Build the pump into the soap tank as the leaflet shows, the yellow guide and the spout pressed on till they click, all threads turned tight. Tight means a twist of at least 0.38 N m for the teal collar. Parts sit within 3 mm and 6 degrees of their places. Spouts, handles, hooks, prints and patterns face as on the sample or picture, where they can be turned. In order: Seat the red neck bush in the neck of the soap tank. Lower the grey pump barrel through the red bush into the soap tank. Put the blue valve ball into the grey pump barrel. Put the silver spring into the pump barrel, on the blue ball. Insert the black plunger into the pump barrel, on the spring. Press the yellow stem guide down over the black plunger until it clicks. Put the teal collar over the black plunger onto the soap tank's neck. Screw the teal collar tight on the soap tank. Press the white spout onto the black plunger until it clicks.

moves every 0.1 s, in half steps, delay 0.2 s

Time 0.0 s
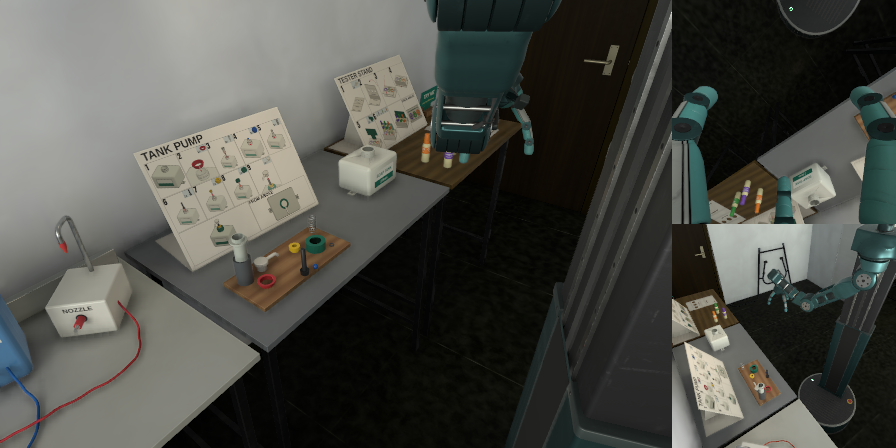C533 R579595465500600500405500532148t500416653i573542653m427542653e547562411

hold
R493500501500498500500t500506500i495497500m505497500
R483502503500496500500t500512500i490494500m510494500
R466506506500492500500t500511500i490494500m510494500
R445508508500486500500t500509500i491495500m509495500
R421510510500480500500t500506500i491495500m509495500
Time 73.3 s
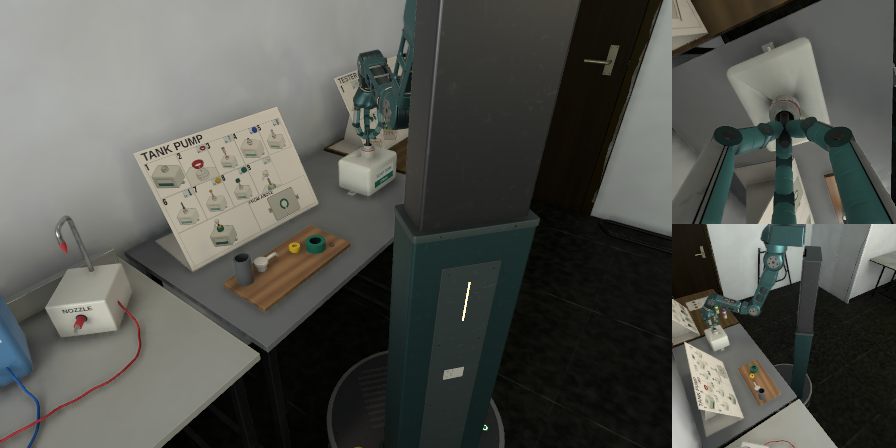C533 R524630576499600500501500400004t500490651i510506651m491505651e539584496

hold
R500530497
R500528497t500521487i473484479m527484478
R500522497t500507496i490494494m510494494
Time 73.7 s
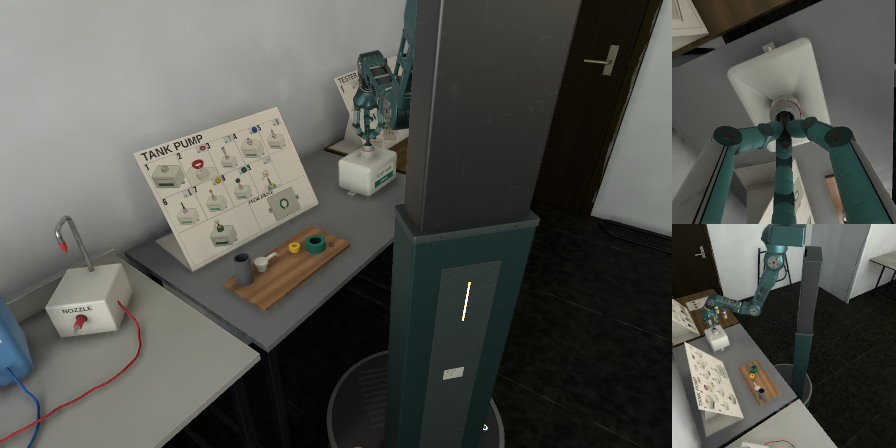C533 R524630576499600500501500400004t500490650i510506651m491505651e539584496

R500516497t500499500i500500501m500500501
R502508499t500499500i501500500m499500500
R502502499t500499500i501501500m499501500
Rt500498499i501501499m499501499
R499496498t500494500i504503500m494503500
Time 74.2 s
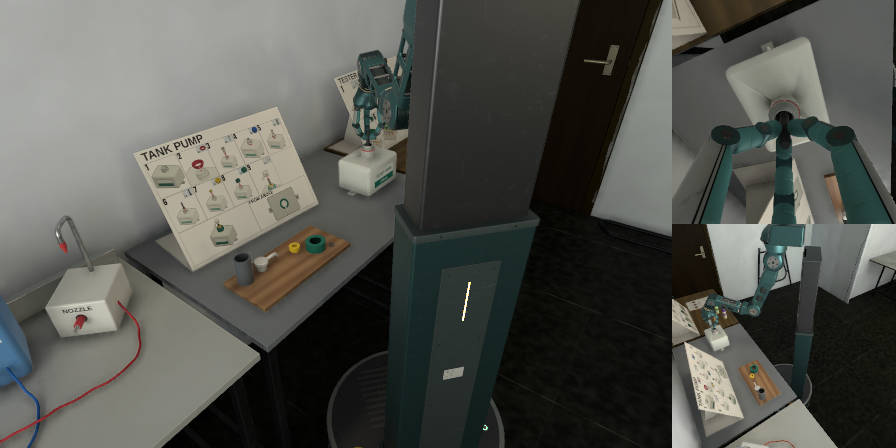C533 R524631576500600498501498400009t500488651i512507652m489506652e539584496

Rt500486501i511506500m487507500
R500498500t500489502i509505501m489506501
hold
Rt500498501
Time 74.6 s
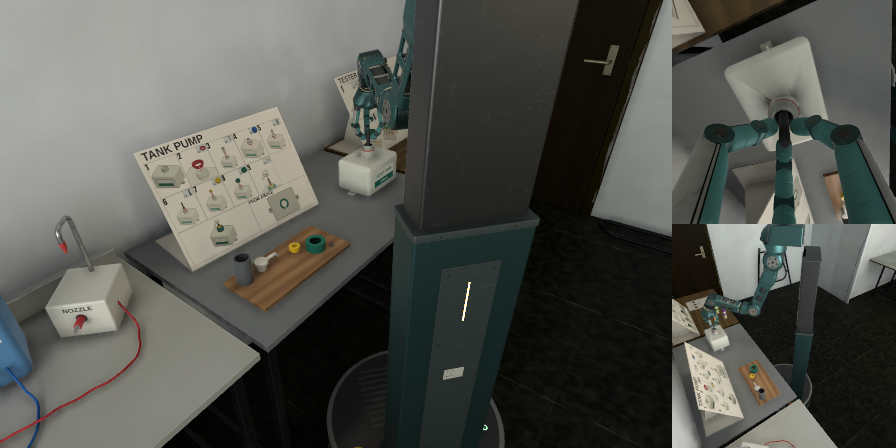C533 R524630576500600498501498400026t500478651i518511651m482510652e539584496

R500498500
R500490500
R499478498
R497464495
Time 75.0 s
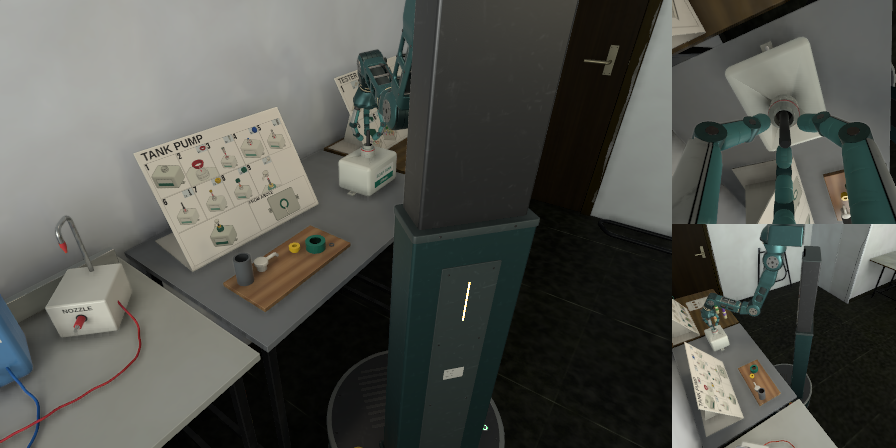C533 R524630576500600498501498400035t500474653i522513652m478513652e539584496

R489458488500502500500
R473466472500504500500
R455482453500506500500t500498500i502501500m498501500
R439500437500508500500
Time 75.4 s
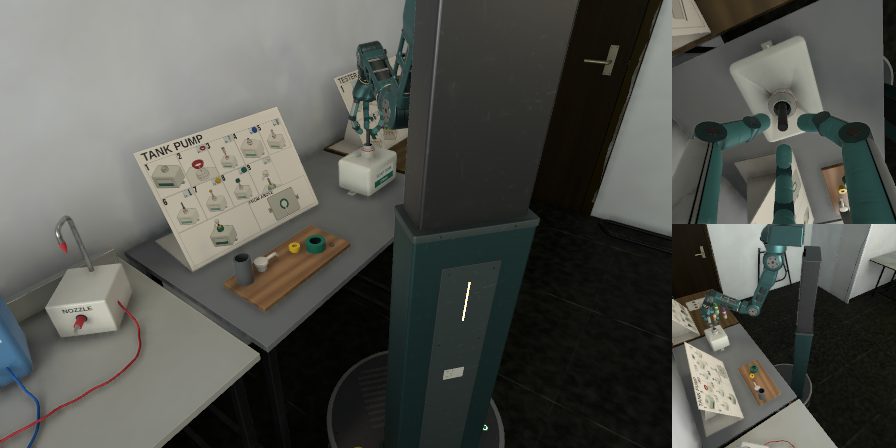C533 R522622574500600498500498400035t500474653i522513652m477513652e538584496

R430512427500508500500
R428520421500508500500
R428524421500510500500
R430528420498510501500
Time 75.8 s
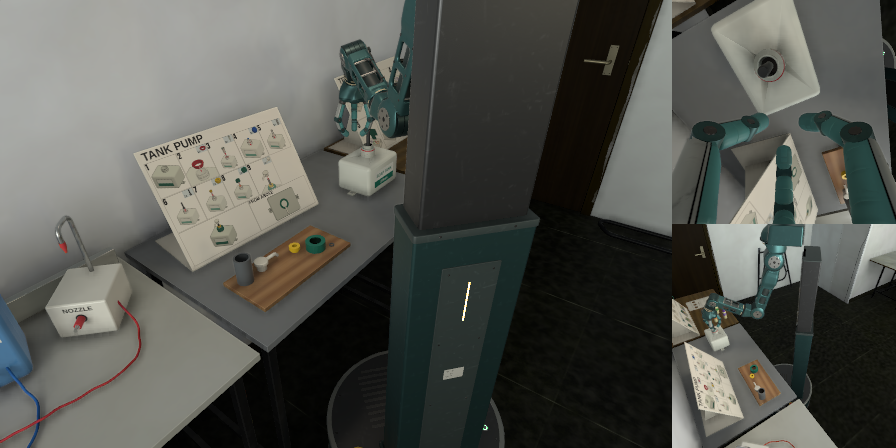C533 R509623560499600499494499400039t500472653i524514652m476514652e535587486

R434530419498510501500
R439534416500510500500
R442536414500508500500
R447538413498508501500
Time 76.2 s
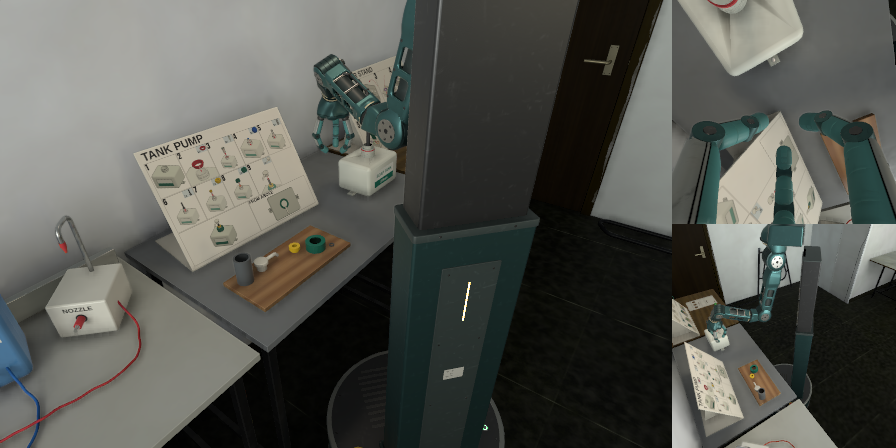C533 R494629542499600499486499401039t500472653i524514652m476514652e534589477

R453540411498510501500
R457542410500510500500
R461544410500508500500
R465546408498508501500
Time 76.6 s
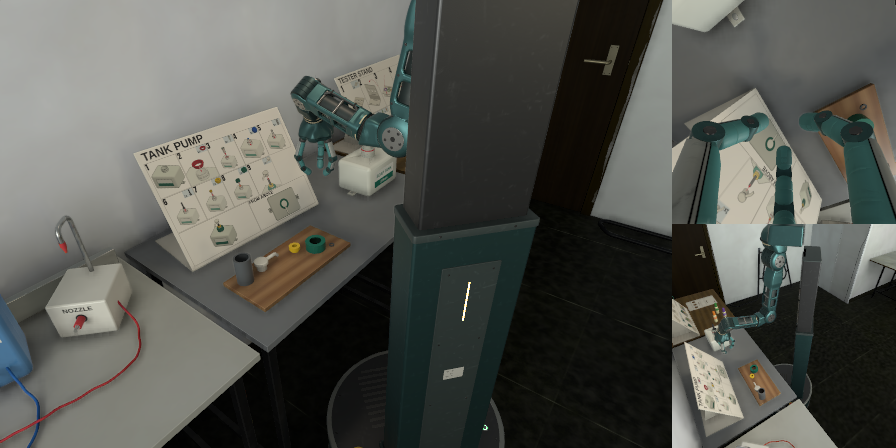C533 R483637523499600500480500402039t500472653i524514652m476514652e535590471

R469546407498510501500
R471548406498510501500
R473548409498508501500
R476542420498508501500
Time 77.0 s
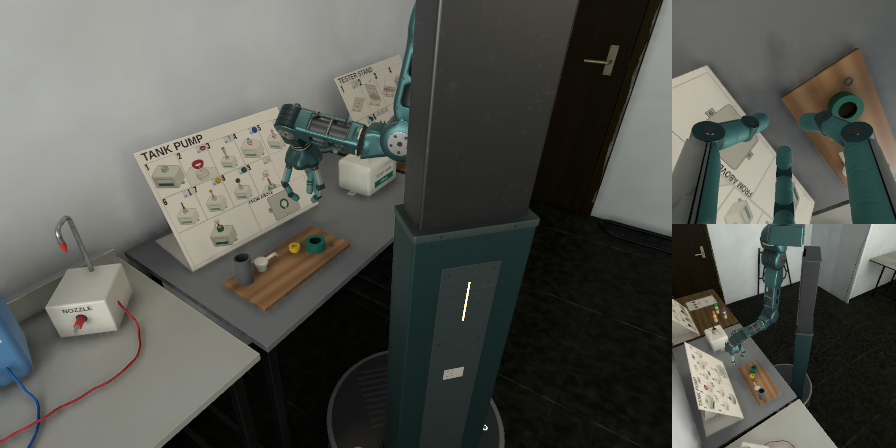C533 R475647502500600500473500404039t500472653i524514652m476514652e534590467

R478538430500506500500
R483532441499506498500
R486526451
R489522466498502501500
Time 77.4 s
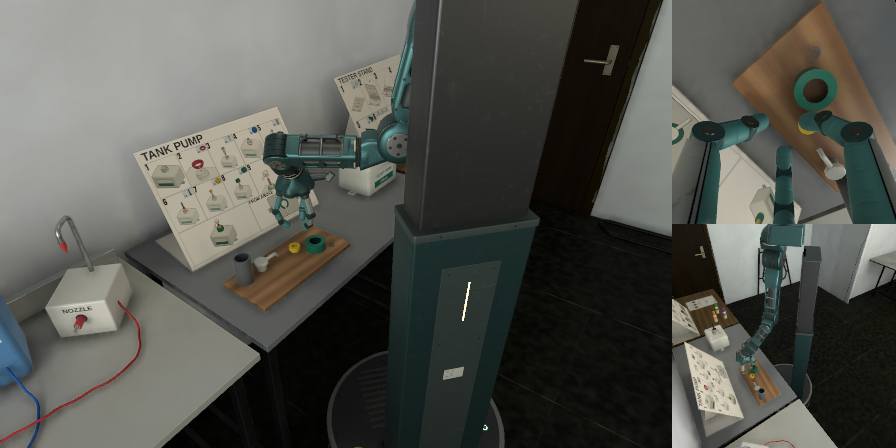C533 R470657485500600501468501405039t500472653i524514652m476514652e529589465

R493516480498502501500
R499508491
hold
R500500500
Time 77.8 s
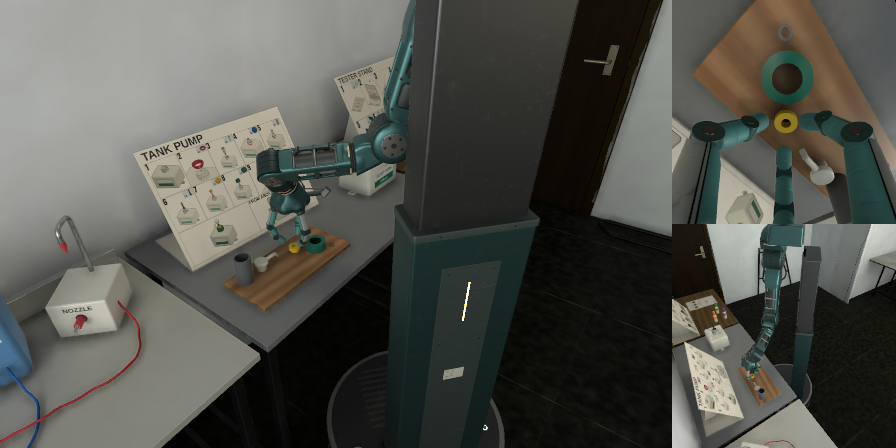C533 R468661479500600500466500406039t500472653i524514652m476514652e527588464

hold
R500502500
R500506500
R500510500
R500518500
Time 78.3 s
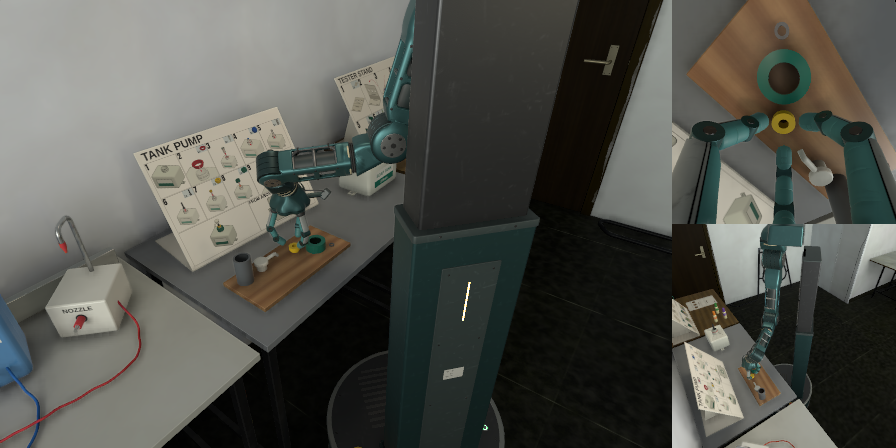C533 R468662479500600500466500406039t500472653i524514652m476514652e527588464

R500522500
R498518501
R498512501
R500508500
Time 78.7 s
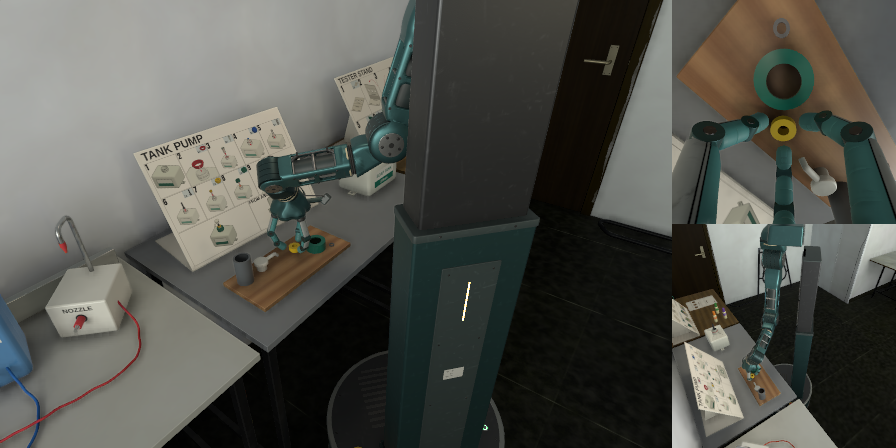C533 R468666479500600500466500406039t500472653i524514652m476514652e525588464

hold
hold
Rt500503500i498499500m502499500
Rt500505500i494496500m507496500
Rt500505500i492495500m509495500
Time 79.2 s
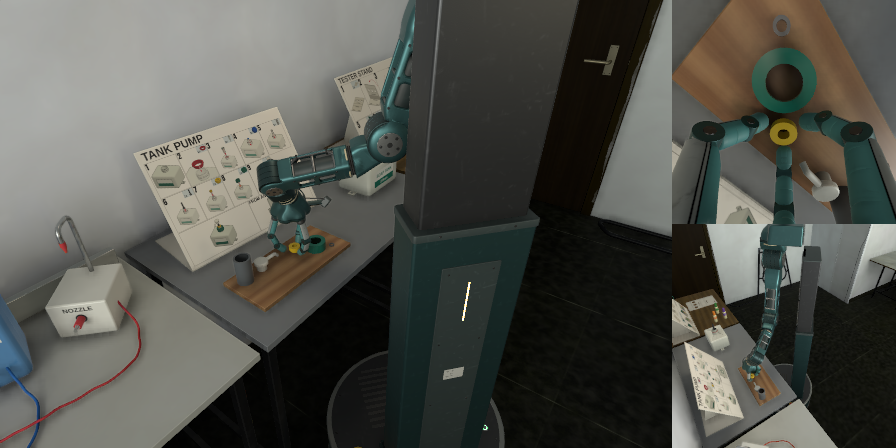C533 R468667479500600500466500406039t500472653i524514652m476514652e525588464

Rt500505500i496498500m504498500
Rt500505500i496498500m504498500
Rt500506497i493496496m508495496
Rt500517491i478487487m523487486
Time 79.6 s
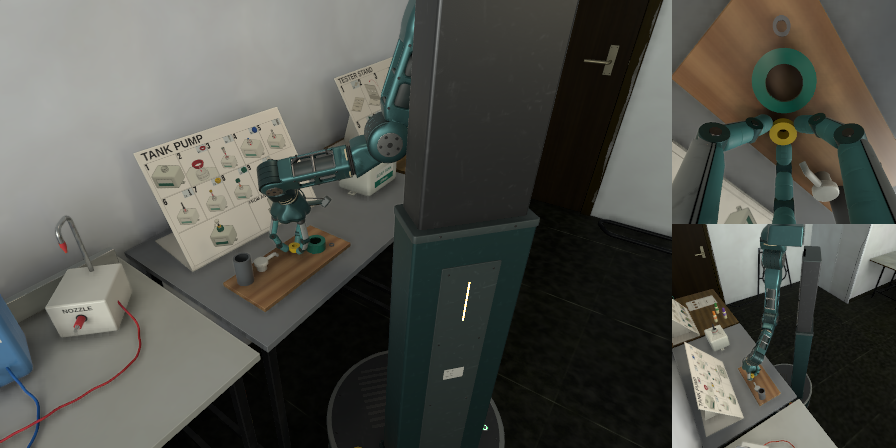C533 R468667479500600500466500406027t500478653i519511653m481511653e525588464

Rt500526484i468481476m533481475
Rt500527485
Rt500528484i466480474m534481474
Rt500528484i465480473m535480473
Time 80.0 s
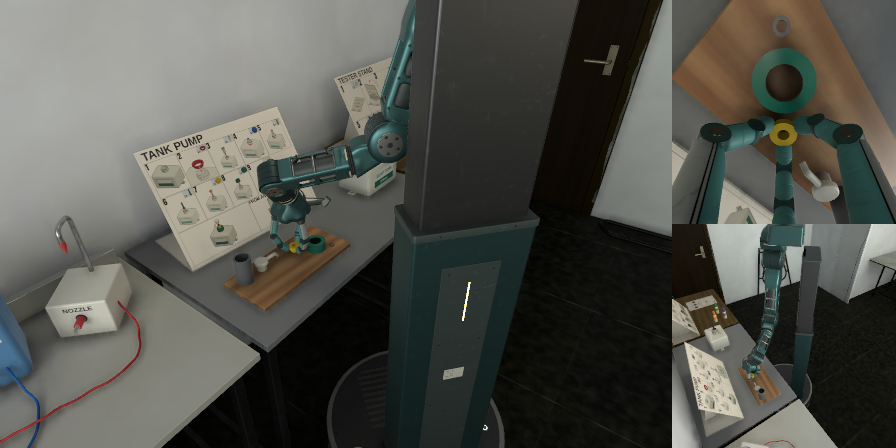C533 R468667479500600500466500406022t500480651i517510651m484510651e525588464

Rt500528483m535480472
hold
R500498500
R501490502
R502478503
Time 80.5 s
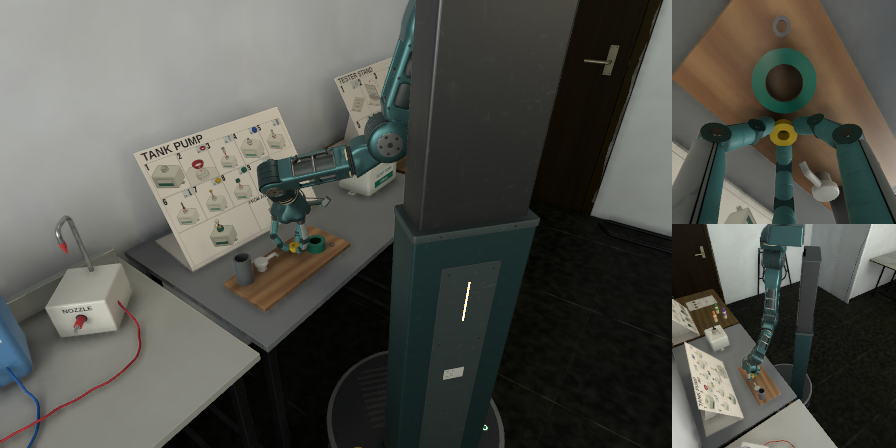C533 R468667479500600500466500406022t500480651i517510651m484509651e525588464

R508462514
R514448527
R526440545
R534436559
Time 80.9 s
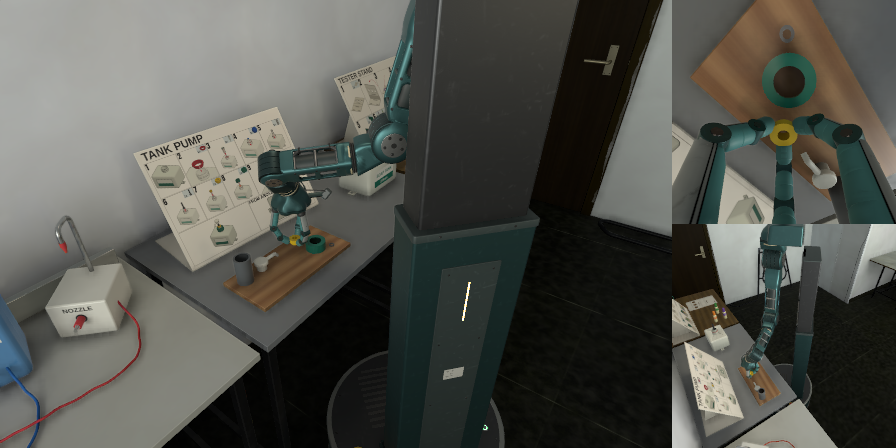C533 R470659482500600500466500406022t500480651i517510651m484509651e529589464

R541436569
R543440572
R543442575
R543444575
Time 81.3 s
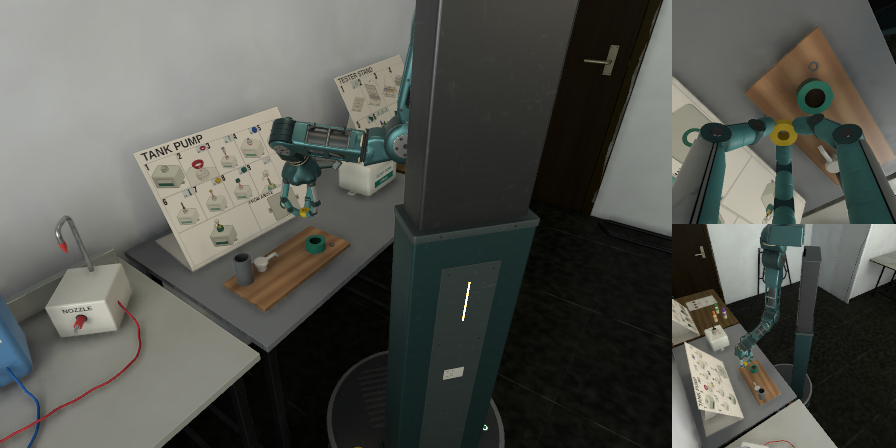C533 R478645496499600499466499406022t500480651i517510651m484509651e537590466

R544446577
R545448578
R546452580
R546456580
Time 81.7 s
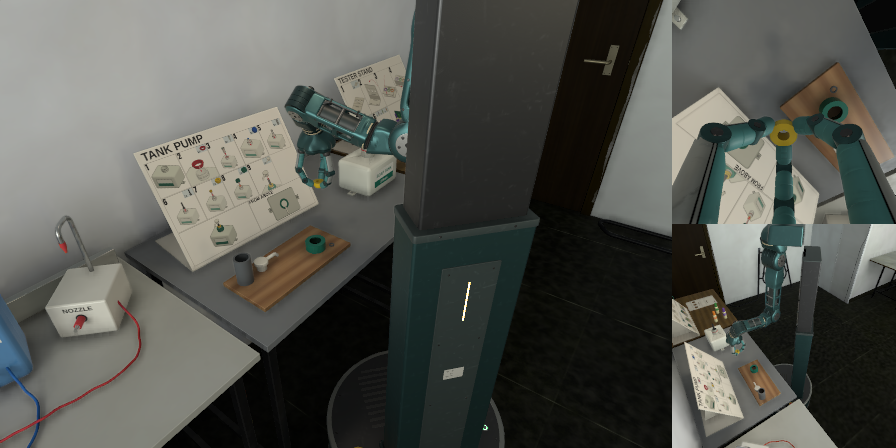C533 R488633513499600499466499406022t500480651i517510651m484509651e540590468

R547460582
R548466583
R548472586
R550478589
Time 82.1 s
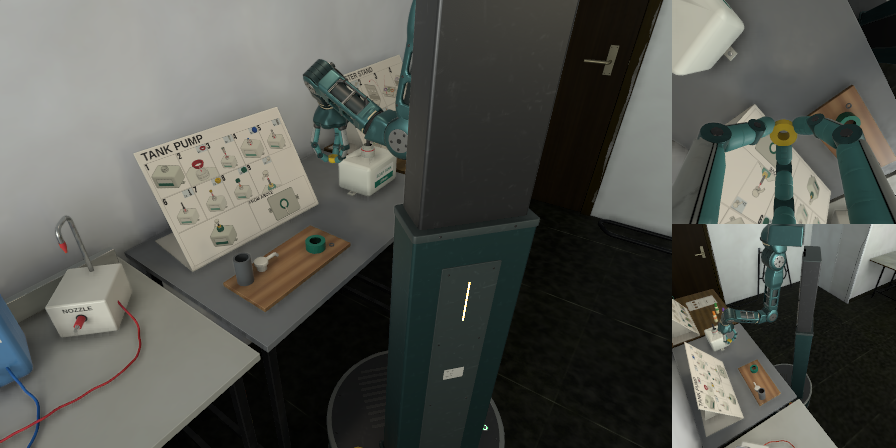C533 R498624531499600499466499406022t500480651i517510651m484509651e538590472

R551484591
R552488588
R552492588
R551494587t500528484i465481472m536481472
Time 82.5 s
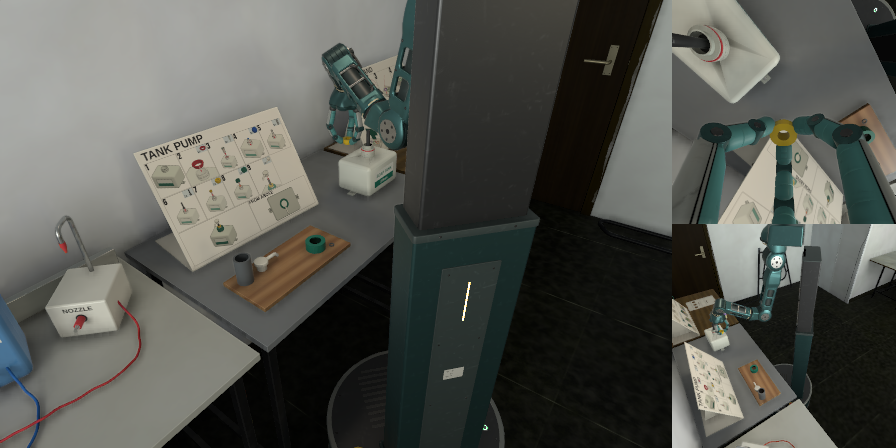C533 R510620551500600499466499406022t500480651i517510651m484509651e535588482

R546496580i465481472m536481472
R539498570i465481472m536481472
R533498558i465481472m536481472
R528500547i465481472m536481472
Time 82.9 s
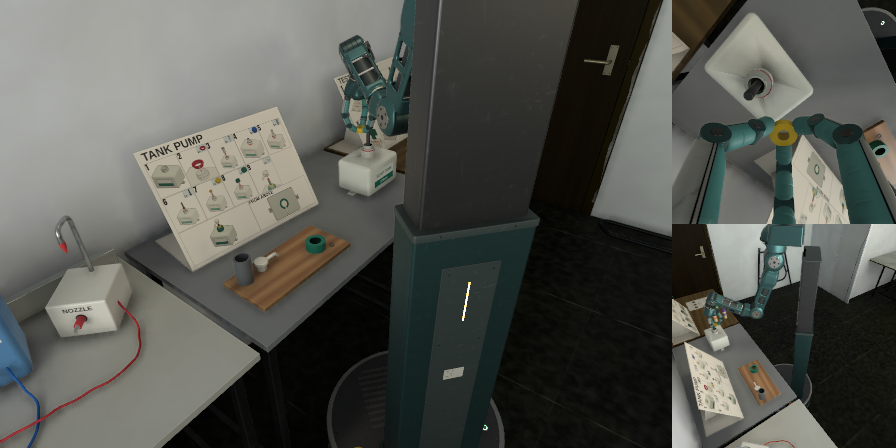C533 R520619568500600499466499406022t500480651i517510651m484509651e535585494

R517502532i465481472m536481472
R511504519i465481472m536481472
R506504508i465481472m536481472
R501502502i465481472m536481472
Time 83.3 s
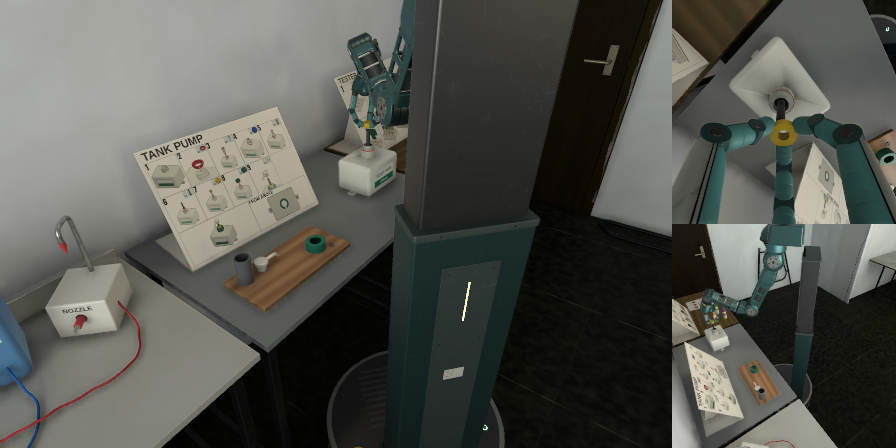C533 R524620576500600500466500406022t500480651i517510651m484509651e536583499

Ri465481472m536481472
Ri465481472m536481472
Ri465481472m536481472
R500508500i465481472m536481472
R499514498i465481472m536481472
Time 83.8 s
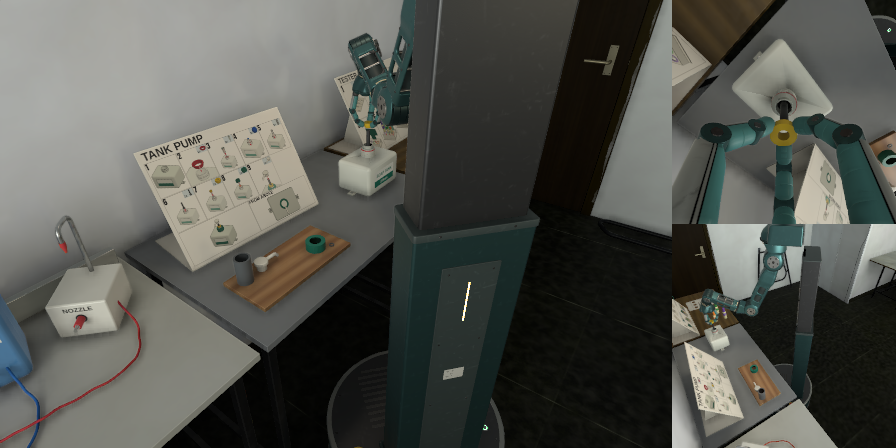C533 R524620576500600500466500406022t500480651i517510651m484509651e536583499

R500516497i465481472m536481472
R500518500i464481472m536481472
R500522500i464481472m536481472
R500524500i464481472m536482472
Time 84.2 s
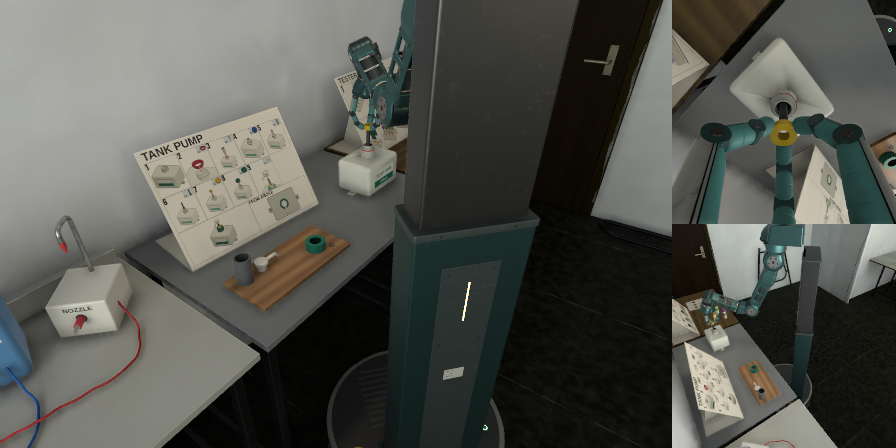C533 R524623576500600500466500406022t500480651i517510651m484509651e536583498

R500532500i464481472m536482472
R500538500i464481472m536482472
R499536498i464481472m536482472
R499528498i464481472m536482472
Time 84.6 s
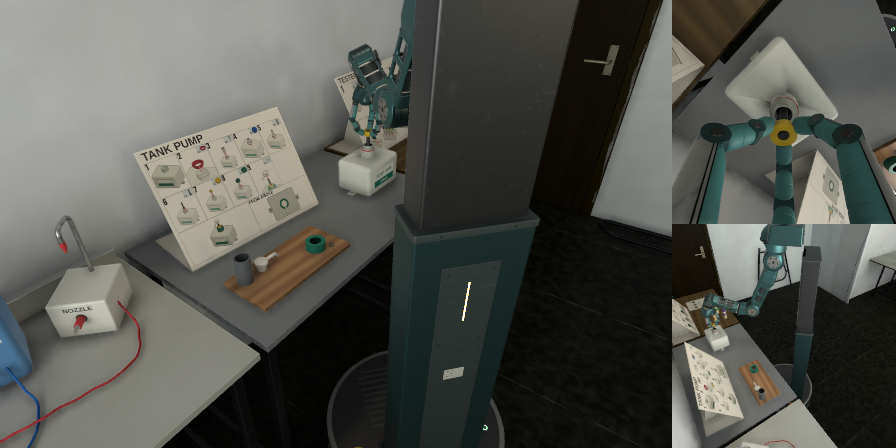C533 R524629576500600500466500406022t500480651i517510651m484509651e537584497

R500524500i464481472m536482472
R500522500i464481472m536482472
R500518500i464482472m536482472
R500516500i464482472m536482472
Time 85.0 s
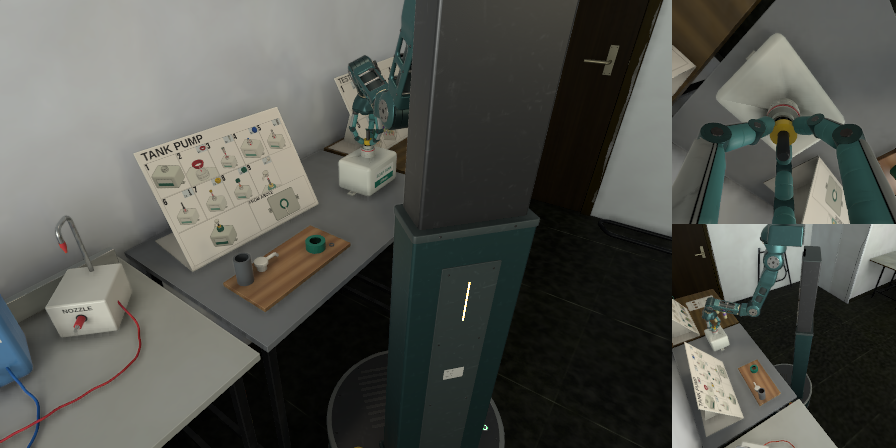C533 R524636576500600500466500406022t500480651i517510651m484509651e537584496

R500522497i464482472m536482472
R500528497i464482472m536482472
R500532497i465482473m536482473
R500534497
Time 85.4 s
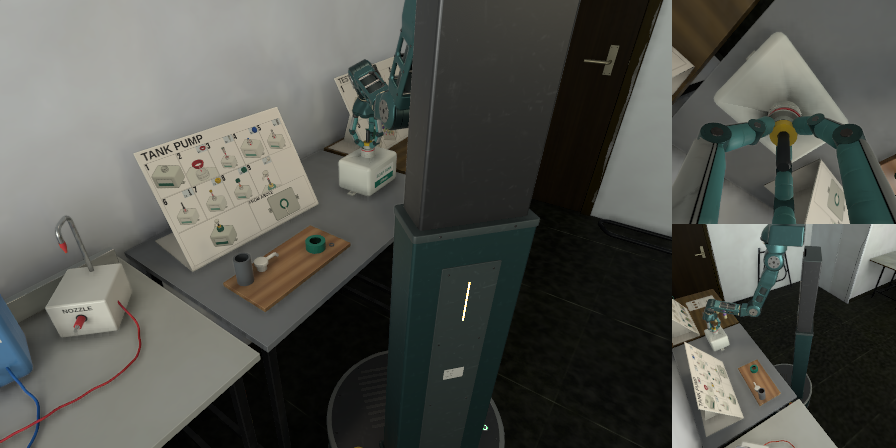C533 R524637576500600501466501406022t500480651i516509651m484509651e537584496

R500534497
R500534497
hold
hold
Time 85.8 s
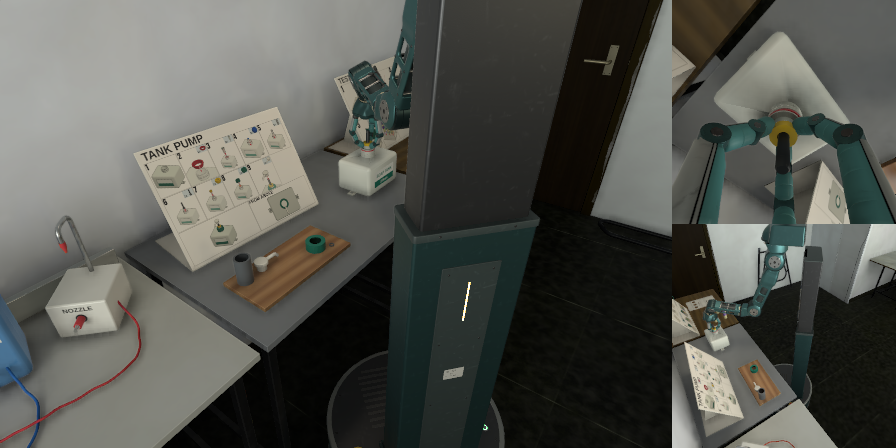C533 R524637576500600502466502406021t500480651i517510650m484509651e537584496

R500526497t500515493i481489490m519489489
R500518497t500500501i499500500m501500500
R500510497t500499500i501500500m499500500
R500502497t500499500m499500500
Rt500498499i501500500m499500500
R500500497i501501500m499501500
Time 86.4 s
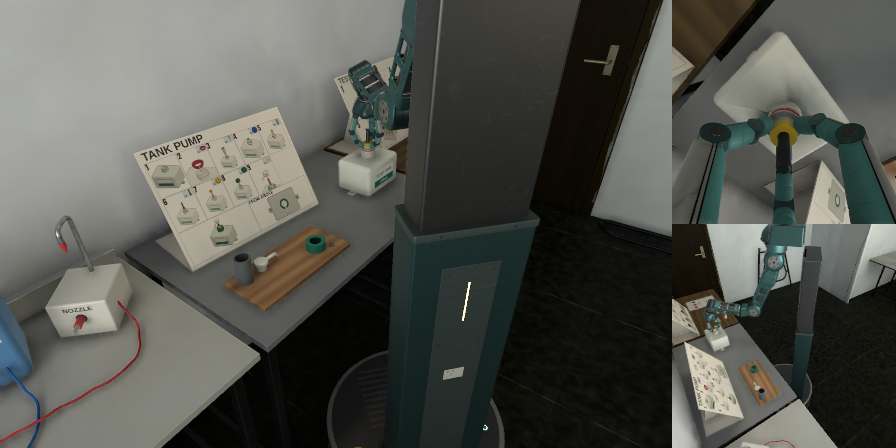C533 R524637576500600501466501406025t500479652i518510651m482510651e537584496

Rt500496500i503502500m497502500
hold
Rt500498500m497502500
Rt500498501i502501501m497502501
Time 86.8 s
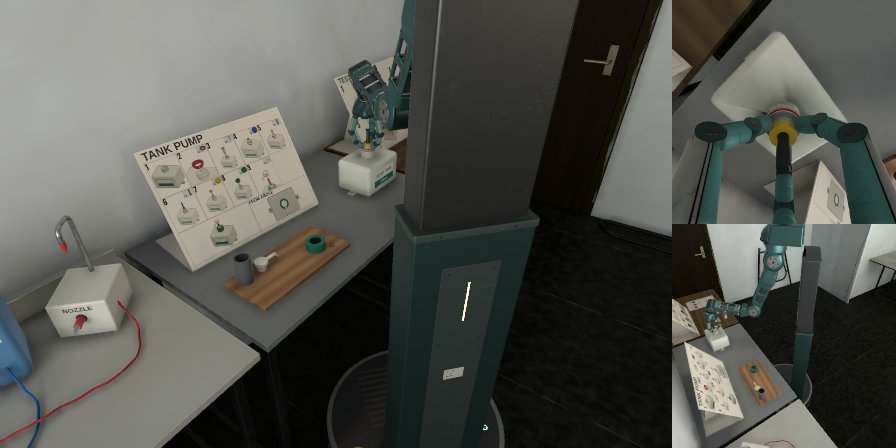C533 R524637576500600500466500406031t500475651i520512651m480512651e537584496

R500498500i503501501
R500490500t500498501m498501501
R500478500i502501501
R500458500m499501500
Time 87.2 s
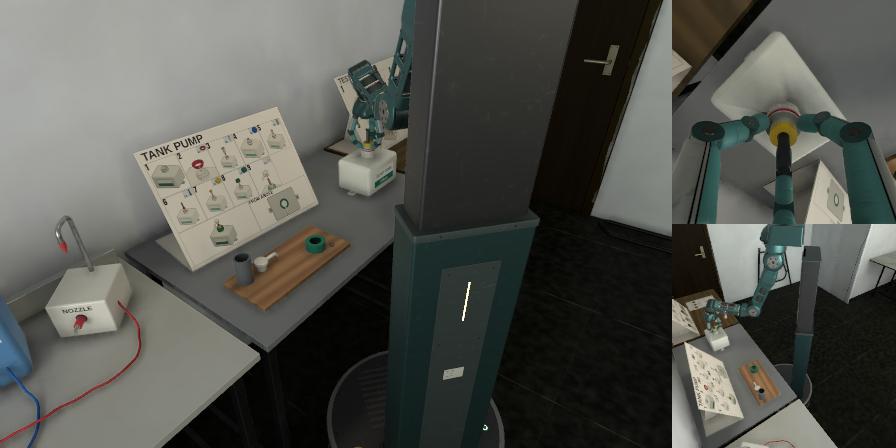C533 R524637576500600500466500406037t500472652i523513652m477513652e537584496

R500442500
R497432495
R492432486
R487448470
